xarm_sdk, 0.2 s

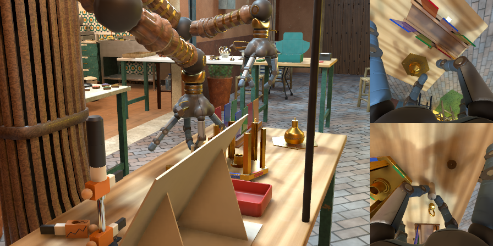R 483 61 63, 0 0 -100, -74 68 0, 24, tips 0 -20 179, 146 0 158, 0 23 179, -142 0 161. L 581 467 217, 0 -1 -100, -98 19 0, 39, tips 0 30 179, 146 0 158, 0 -29 178, -146 0 158. Base. Camera 1033 -1124 474, -43 87 -24, 90 44 -2
right.set_servo_cartesian([482.9, 61.3, 63.2, 180.0, 0.1, -132.5])
right.set_gripper_position(104)
right.move_thumb(0.0, -20.2, 178.9)
right.move_index(145.7, 0.0, 157.5)
right.move_middle(0.2, 23.3, 178.7)
right.move_ring(-142.2, 0.0, 161.0)
left.set_servo_cartesian([580.8, 466.9, 217.2, -179.9, -0.3, -100.7])
left.set_gripper_position(170)
left.move_thumb(0.0, 29.8, 178.7)
left.move_index(145.8, 0.0, 157.6)
left.move_middle(0.0, -28.9, 178.4)
left.move_ring(-145.7, 0.0, 157.6)
base.move(0.0, 0.0, 0.0)

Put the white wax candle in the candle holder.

right.set_servo_cartesian([482.7, 61.9, 62.7, 179.9, 0.2, -132.5])
right.set_gripper_position(65)
right.move_thumb(0.0, -15.2, 178.9)
right.move_index(146.3, 0.0, 157.1)
right.move_middle(0.2, 18.3, 178.7)
right.move_ring(-146.3, 0.0, 157.2)
left.set_gripper_position(172)
left.move_thumb(0.0, 29.8, 178.5)
left.move_index(145.8, 0.0, 157.4)
left.move_middle(0.0, -29.0, 178.5)
left.move_ring(-146.1, 0.0, 157.7)
